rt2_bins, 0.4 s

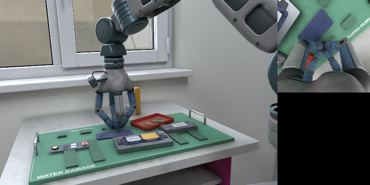R 530 285 29, 0 1 -100, 98 19 0, 13, tips 0 -16 156, 17 0 156, 0 16 156, -17 0 156. Camera -116 274 246, 98 -9 -20, -10 -99 -3

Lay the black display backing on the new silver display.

0 117 125 149 128 128 126 235 128 128 128 128 128 128 128 128 128 128 128 128
